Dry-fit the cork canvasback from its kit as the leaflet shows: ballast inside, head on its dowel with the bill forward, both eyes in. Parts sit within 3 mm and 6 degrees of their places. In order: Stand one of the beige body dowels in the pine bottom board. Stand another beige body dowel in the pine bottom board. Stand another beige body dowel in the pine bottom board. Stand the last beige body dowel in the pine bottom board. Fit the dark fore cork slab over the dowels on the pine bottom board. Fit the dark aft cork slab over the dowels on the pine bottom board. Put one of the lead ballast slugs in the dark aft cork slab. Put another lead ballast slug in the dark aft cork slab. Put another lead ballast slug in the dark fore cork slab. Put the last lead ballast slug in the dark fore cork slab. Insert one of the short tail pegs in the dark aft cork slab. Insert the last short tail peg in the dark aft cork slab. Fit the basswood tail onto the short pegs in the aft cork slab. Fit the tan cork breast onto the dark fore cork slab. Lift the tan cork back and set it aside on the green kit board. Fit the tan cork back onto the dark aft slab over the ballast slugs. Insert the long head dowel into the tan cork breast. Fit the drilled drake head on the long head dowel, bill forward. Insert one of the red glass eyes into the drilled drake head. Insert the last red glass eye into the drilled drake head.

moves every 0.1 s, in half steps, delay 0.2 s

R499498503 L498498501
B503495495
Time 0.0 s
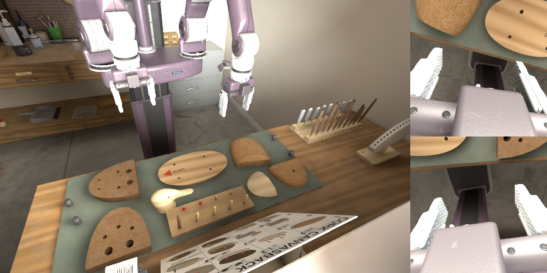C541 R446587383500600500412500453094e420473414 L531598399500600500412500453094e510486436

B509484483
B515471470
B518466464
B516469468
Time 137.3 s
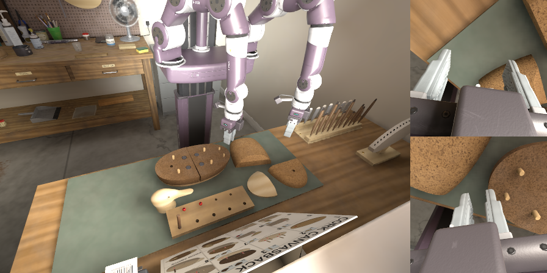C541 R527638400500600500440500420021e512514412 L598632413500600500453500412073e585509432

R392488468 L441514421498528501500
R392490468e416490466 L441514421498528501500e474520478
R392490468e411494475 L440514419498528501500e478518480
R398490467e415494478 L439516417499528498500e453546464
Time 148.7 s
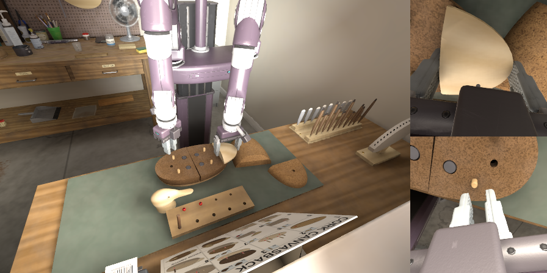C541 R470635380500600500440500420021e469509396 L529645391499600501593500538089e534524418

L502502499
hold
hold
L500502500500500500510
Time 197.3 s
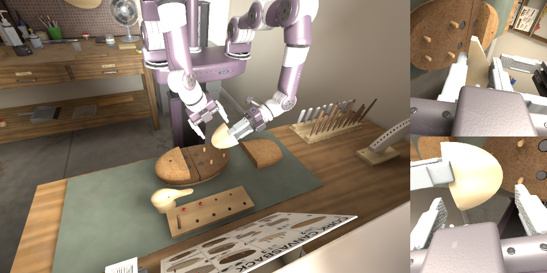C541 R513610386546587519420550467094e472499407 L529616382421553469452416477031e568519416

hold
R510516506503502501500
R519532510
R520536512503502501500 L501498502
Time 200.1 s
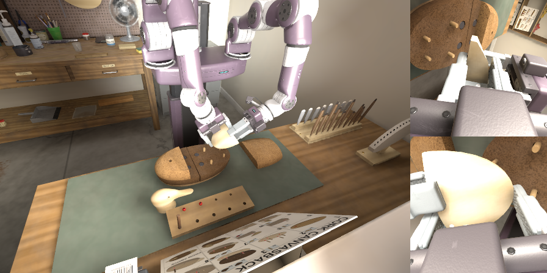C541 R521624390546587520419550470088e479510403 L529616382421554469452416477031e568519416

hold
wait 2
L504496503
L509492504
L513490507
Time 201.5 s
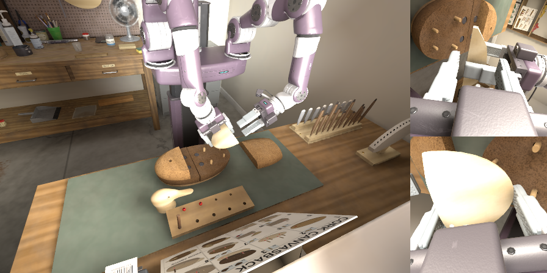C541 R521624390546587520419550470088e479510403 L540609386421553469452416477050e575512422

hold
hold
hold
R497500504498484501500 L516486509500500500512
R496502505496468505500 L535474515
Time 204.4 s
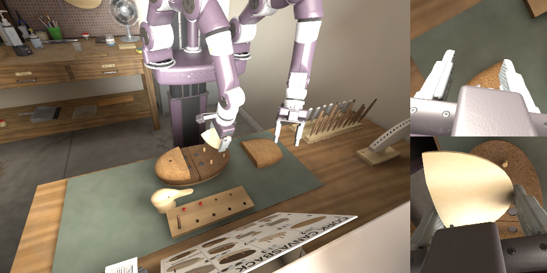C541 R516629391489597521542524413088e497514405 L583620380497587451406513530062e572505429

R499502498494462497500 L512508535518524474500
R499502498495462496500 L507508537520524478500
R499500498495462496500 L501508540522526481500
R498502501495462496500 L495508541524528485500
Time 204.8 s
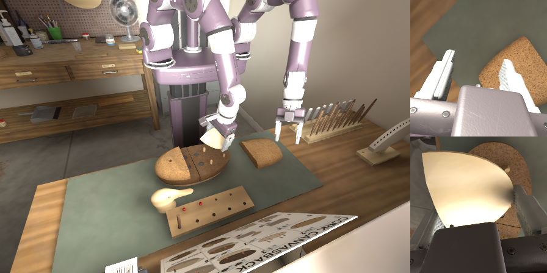C541 R516630390486598514565520427088e498514407 L586622387507592462416526548062e569504431

R498502501495462496500 L491506541524530489500
R497502499496462493500 L484506543523528492500
R499500498496462493500 L481506544524530494500
R500502500497462495500 L476504545523530497500e496492484
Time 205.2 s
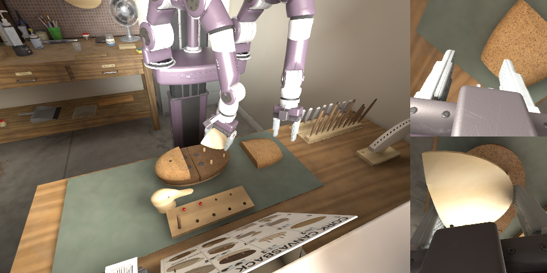C541 R516631390486599507584515448088e498513409 L585624396509597476431524569062e567503431

R501502502497462495500 L471504543523530501500
R500502500499462494500 L467502540522532506500
R498502501499462494500 L466502541521532509500
R500500500499464494500 L467502536517528511500
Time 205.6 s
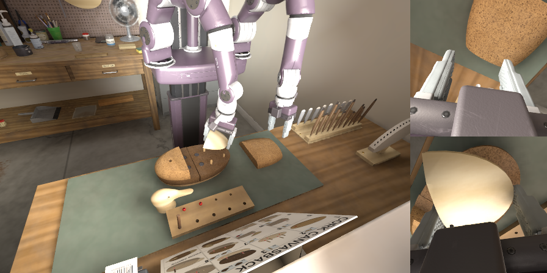C541 R516631390490599501596510474088e498512410 L580625404507599491449511585062e567501426

R501500502499464494500 L477500521509516509500
R499502503501462493500 L490498510504506503500
R499502503501462493500
R501502502501462493500
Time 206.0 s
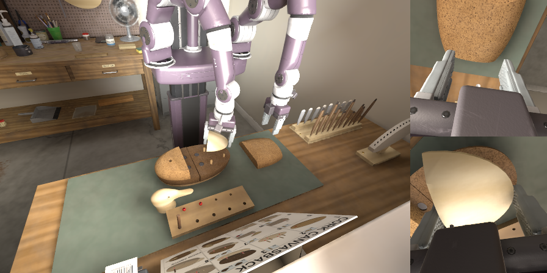C541 R517632390494600499600506502088e497512410 L575625410500600500462500593062e567501425

R501502502501464493500
R499504503502468495500
R499514503501480497500 L498498501
R497522504
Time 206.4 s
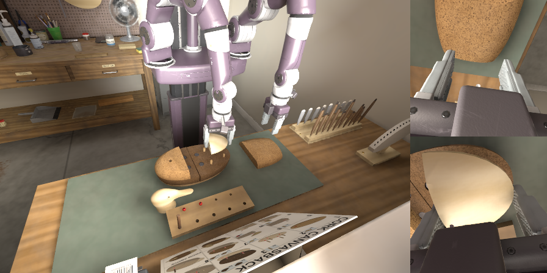C541 R517633390500600499596501529088e496512409 L575625410500600500463500593062e567501425

R498516501
R498504501499500498500
hold
hold
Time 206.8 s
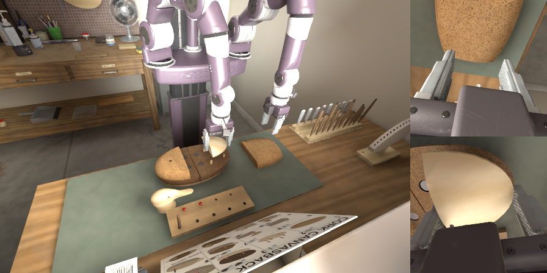C541 R517637390500600499594500535088e497514408 L575625410500600500463500593062e567501425

R520500503
R539504504503498501500
R550506505503496501500
R550510505
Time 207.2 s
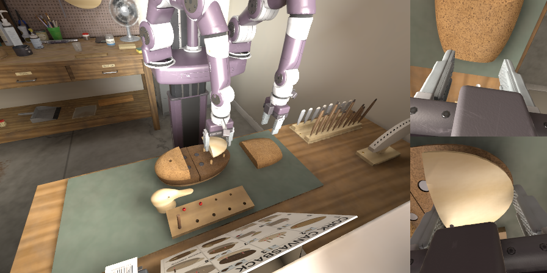C541 R520637390501600499594500535088e500516409 L575625410500600500463500593062e567501425

R535518506502498499500
R515526503
R504524503
R498516501
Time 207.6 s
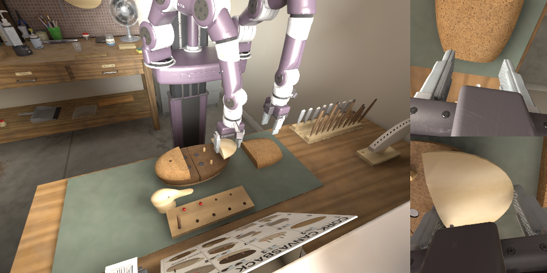C541 R529641391500600501593500537088e504521409 L575625410500600500463500593062e567501425

R498512501
R498510501
R498506501
hold
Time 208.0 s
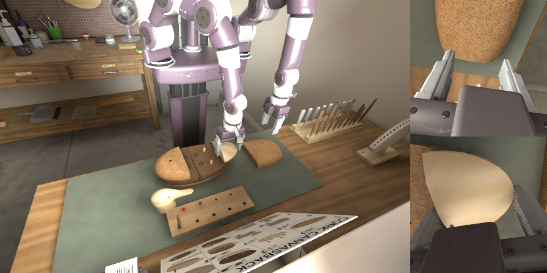C541 R529645391500600501593499537088e505524408 L575625410500600500463500593062e567501425

hold
hold
hold
R500502500500502500500
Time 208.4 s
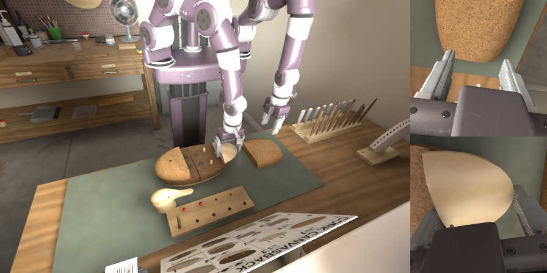C541 R529645391500600501593499537088e505525408 L575625410500600500463500593062e567501425

R500506500
hold
R498500501
hold
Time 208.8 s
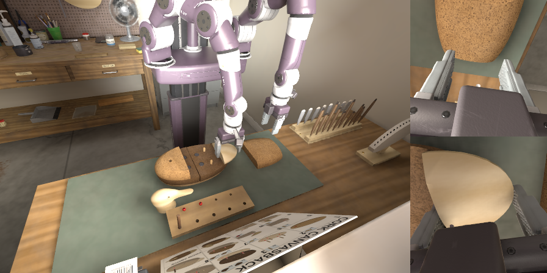C541 R529646391500600501593500536088e505525408 L575625410500600500463500593062e567501425

hold
R498500501500500500510
hold
hold
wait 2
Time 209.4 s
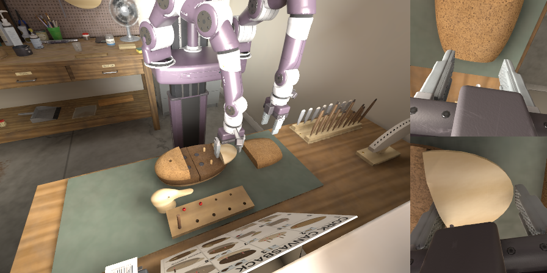C541 R529646391500600501593500536094e506525408 L575625410500600500463500593062e567501425

hold
R498478501 L506500503500500500497
R498454501 L516500505
R501444502 L522500506
R503448505502502499500 L523502508
R506462506502514499500 L525502509500502500500
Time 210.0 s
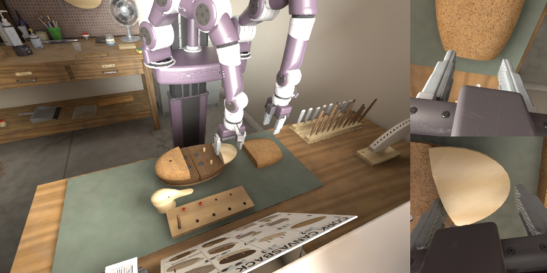C541 R529639391500600501593500536094e504519410 L578626411500600500463500593059e569501426

R510476506500526500466 L530502509
R514488508501534502500 L532504508
R516492509500536500500 L530504509
R516494509500538500500 L528502510
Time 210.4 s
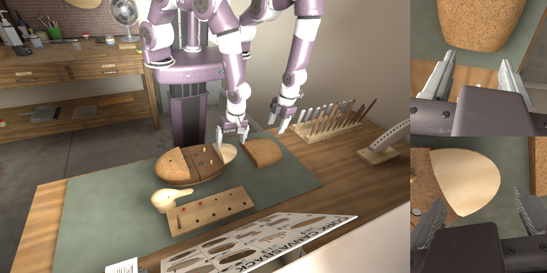C541 R532633392500600501598499520064e503515412 L584627412499600500464499593059e574502428

R515494510500538500500 L525500509499502498500
R515494510500538500500 L523500508
R515494510500538500500 L522502506
R515494510500538500500 L519502506
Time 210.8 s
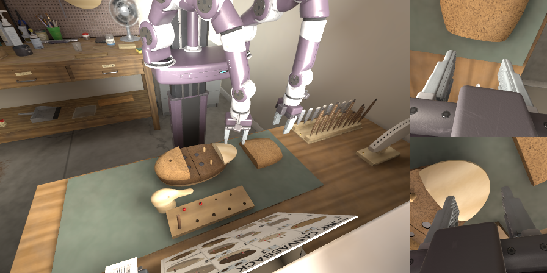C541 R535632394501600501600500492060e505515413 L590627414500600500465500594059e578503430

R516494509500538500500 L515500506
R516494509500538500500 L512500505
R515494510500538500500 L509500504
R515494510500538500500
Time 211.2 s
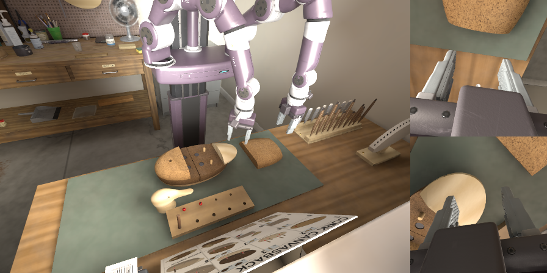C541 R539631396500600500593500464060e507515415 L594628415500600500464500593059e581504431

R514494508500538500500
R514494508500538500500
R515494510499538498500
R516494509499538498500
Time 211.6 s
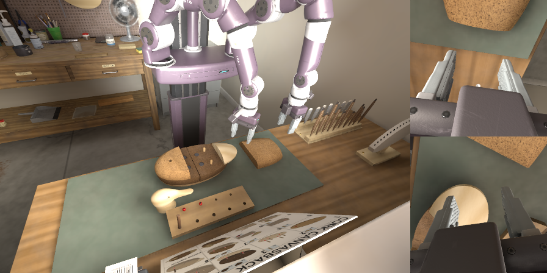C541 R543630398500600500579500439060e509515417 L595628415500600500464500593059e581504431

R516494509500538500500
R515494510500538500500e505508509
R515494510500538500500e502508508 Le499502503
R515494510500538500500
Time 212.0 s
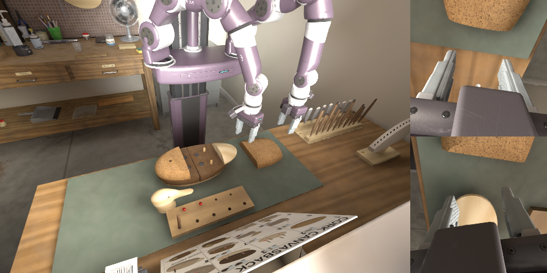C541 R547629400500600500559500419060e510515419 L595628415500600500464500593059e581504431

R514494508502536499500
R507496505502522499500
R501498502500508500500 L498498501
R496498502
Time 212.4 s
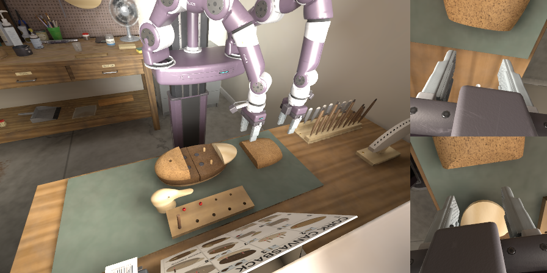C541 R550629401500600500538500407060e511516420 L595628415500600500464500593059e581504431

R496498502
hold
hold
L497498499
R496498500
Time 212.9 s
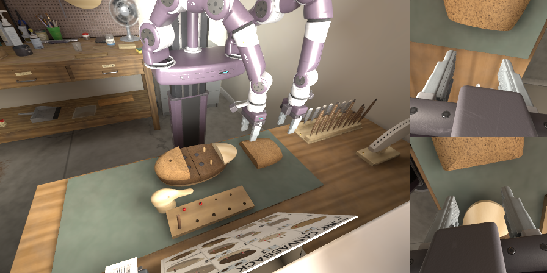C541 R550629401500600500537500407060e511516420 L595628415500600500464500593059e581504431

L496498500
hold
hold
hold
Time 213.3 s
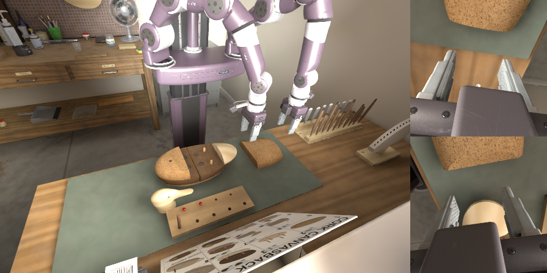C541 R550628401500600500537500407060e511516420 L595628415500600500464500593059e581504431

R499528498 L496526502
R501558497 L493556504
R501574497500502500500 L493572504
R501576497 L493574504
R499568498 L495566503
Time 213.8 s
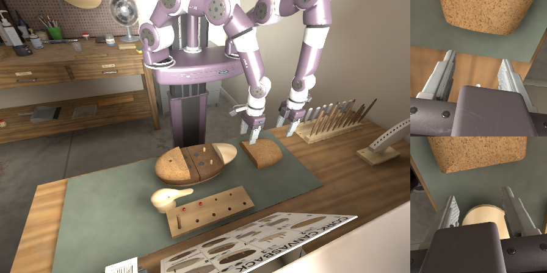C541 R550637401499600500537500407060e514524418 L594636415500600500465500593059e584513427

R498558501 L495556503
R499542503 L495540503
R501532502 L493528499
R505516502 L490514499
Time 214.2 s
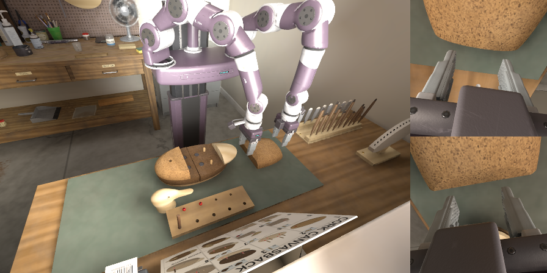C541 R550651400499600500537501407060e517535417 L594650416500600500464500593059e586525424

R507504505 L487504498
R508498507 L487498498
R513498507 L483498498500502500500
R515498506
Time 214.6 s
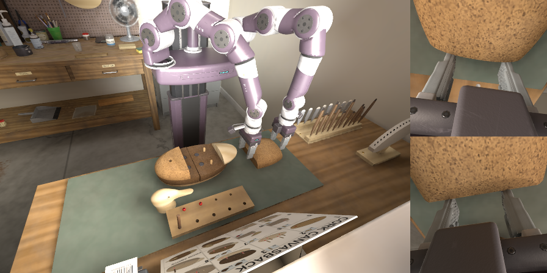C541 R551654400499600500536500407061e517538417 L593653415500600500464500593059e585527423

R515498506502498495500
hold
hold
R515484506502498495500 L482488501
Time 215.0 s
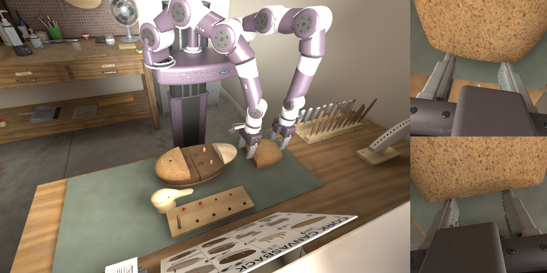C541 R551654400498600500535500406061e517538417 L593653415500600500465500594059e585527423

R509470504502500495500 L479474500
R500452500 L470458496500500500500
R486444496502500495500 L458448493
R473436487 L442442486
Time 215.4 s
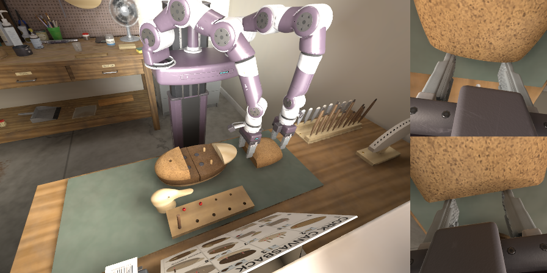C541 R550651400498600500534500406061e516533417 L592650414500600500466500594059e583522423

R459434483 L430440484
R453436480500500496500 L422440478
R447442478500500496500 L417446477
R442450477 L413454474499500503500
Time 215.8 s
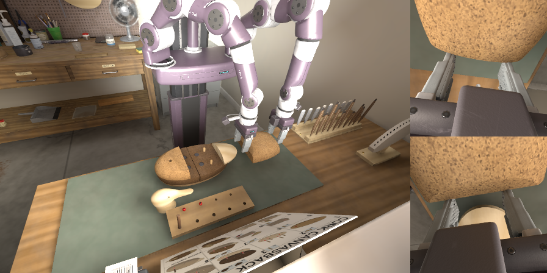C541 R540639397499600500535501406061e509520415 L582637411501600500465500594060e572510422

R438456474 L410460472
R435464472 L405468472
R432468471501500497500 L403472468
R431474469 L401476469497500504500
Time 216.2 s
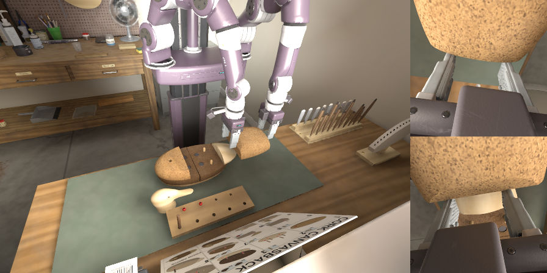C541 R525630392499600500535500406060e498510412 L566629406501600501465499594060e558503421

R431476469 L403478468
R429478470501500497500 L400480468
R430480472 L401480469496500505500
R438482474 L410482472
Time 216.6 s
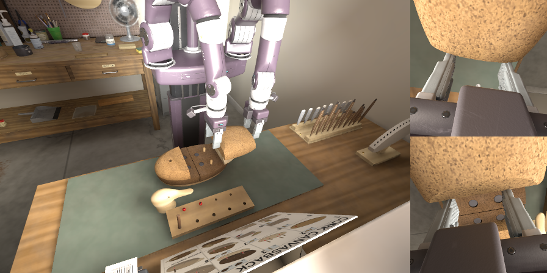C541 R507626385499600500537500407061e487505407 L549624400502600502464499593060e543501421

R447486478 L419486473
R469500485 L442502481
R492514493 L464516488
R505512497 L480512493
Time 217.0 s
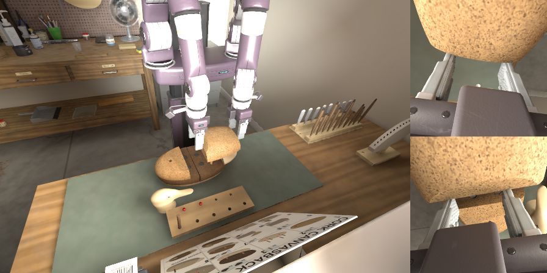C541 R492624380499600500538500407061e478503404 L533622395502600501462499593060e533501421

L485502494
R513496502
hold
hold
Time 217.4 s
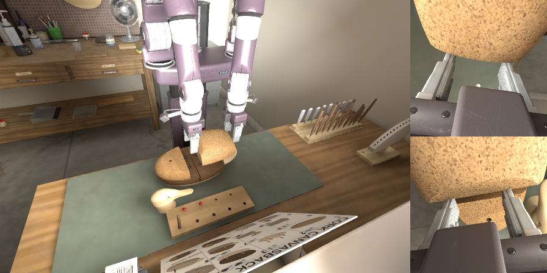C541 R491626379499600500538501407061e478504403 L532625394502600501462499593060e533503420

hold
R496498493500502496500 L470500487
R478500485 L450502479
R466504480498502496500 L439504476495502503500
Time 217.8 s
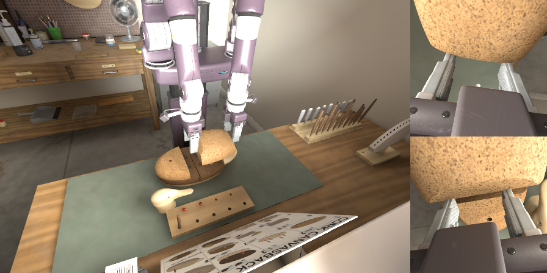C541 R491626379498600500538501407061e478504403 L532625394502600501462499593060e533503420

R466508480499502494500 L439506476
R485520490503502489500 L457508484499504498500
R506528499504504486500 L479510491501504493500
R513522500503504489500 L487510493
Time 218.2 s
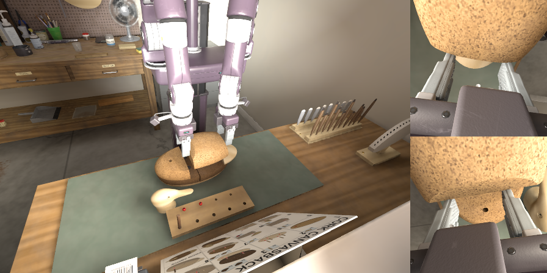C541 R481629375500600500539500408061e472507398 L522627390503600501461500592060e525507418

R509510500 L483508493
R505502502497504499500 L481508494495504507500
R505498502497504504500 L481510494494504510500
R510498501498504505500 L486514496493504513500
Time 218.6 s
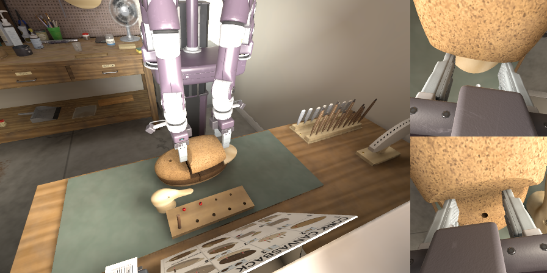C541 R481634374504600501539500408061e471510396 L522630390507600503461500592060e523510417

R514504501497504504500 L489516497493504513500
R517508502496504502500 L491514496494504510500
R515508503 L491512496
R513508502 L488510495
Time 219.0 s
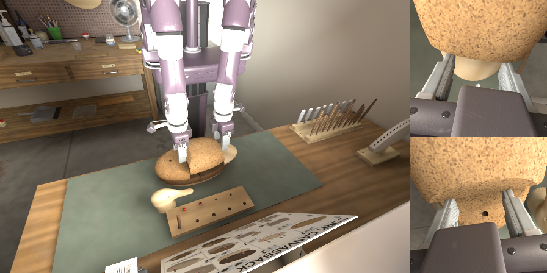C541 R481635374499600499539500408061e473511395 L521634390502600500461500592060e525512416

R513508502 L486508496
R513504502
hold
hold
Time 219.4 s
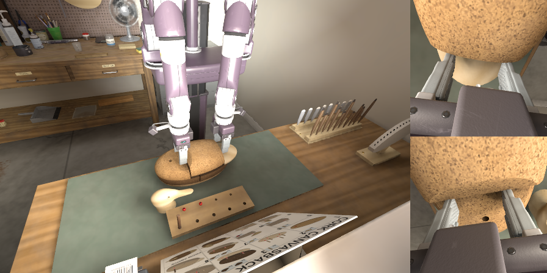C541 R481638374498600499539500408061e474513395 L522636390501600500461500592060e525514415

R505496502 L493496499
R501496502 L499496503
R496496505 L504496507
R491496505 L508494507
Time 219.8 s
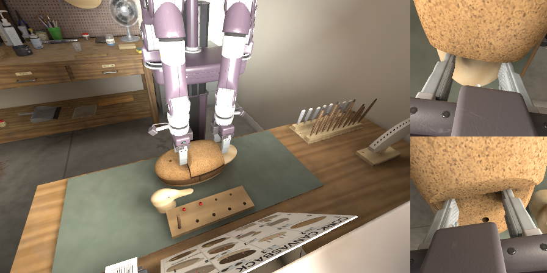C541 R481637374499600498538499408060e474513395 L521636390500600499462501592059e525514415

R495488503 L506488506
R499478503 L502478504
R501470502 L501470502
R499468503 L502468504
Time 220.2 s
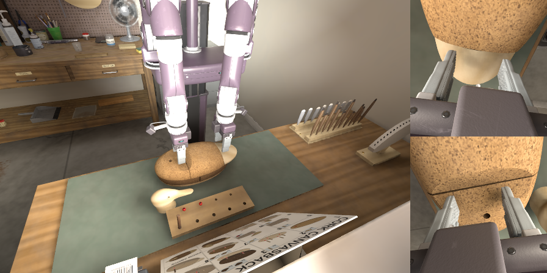C541 R479635374500600499537499407060e472511395 L522634390500600499463501593059e526512416

R501478502 L501478502
hold
hold
hold
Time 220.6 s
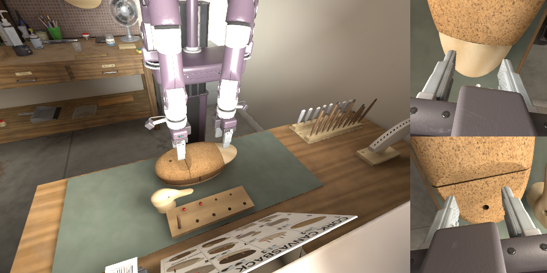C541 R479631374500600498537499407060e472508397 L522630390499600499463501593059e527508417

hold
R500498504
R501498506 L503498505
R503498505
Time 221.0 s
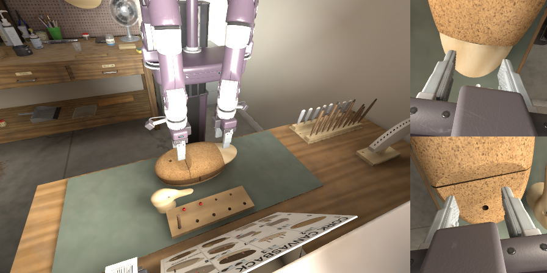C541 R479631374500600499537499407060e472508397 L522630390499600499463501593059e527508417

hold
R502498504
L502498504
hold
R502498492500506500474 L504492491500504500500
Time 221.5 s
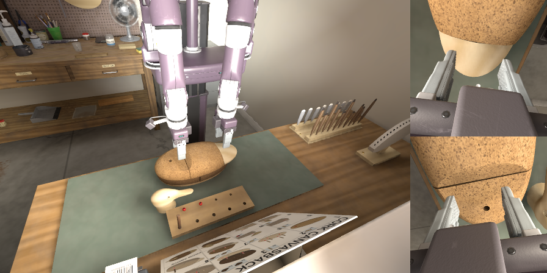C541 R480631375500600499537499407060e472508397 L523630391499600499463501593059e527508417

R504496473501522497500 L511480467500516500500
R507496458503534496500 L519468447500526500500
R506496449501538497500 L520462437500532500500
R507496451501538497500 L522462436502532499500
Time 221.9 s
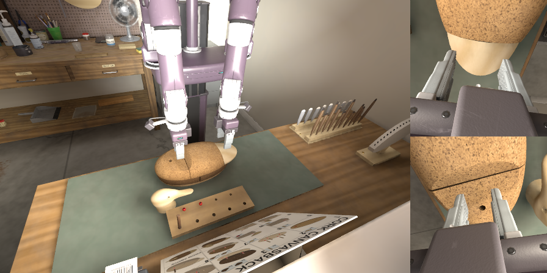C541 R481631369501600500524499403034e471509395 L525626384499600499473501596059e529507417

R506494451500538496500 L522462436501534497500
R506494451498538496500 L522460436499534498500
R506496453498538496500 L520460437500532500500
R507496451498538496500 L520464441500530500500
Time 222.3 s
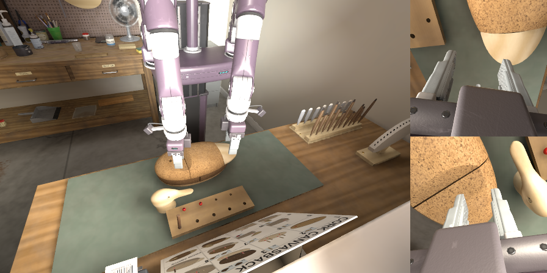C541 R482630358504600500496500400034e470511391 L529618370500600500498500600059e533509416

R507496451498538496500 L516472455500524500500
R507496451498538496500 L511480469499516498500
R507494451498538496500 L506488485
R506494451498538496500
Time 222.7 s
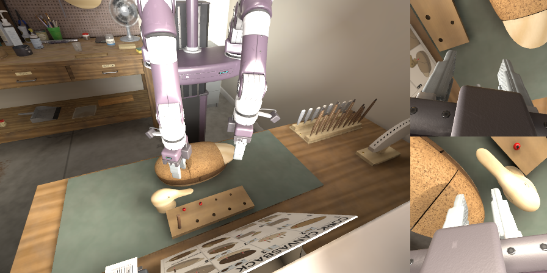C541 R483630347506600498467500406034e470515387 L533612359500600501516499599059e535512414

R506496451498538496500 L502498504498500501500
R507496451498538496500
R507496451496536497500
R506494451496538497500
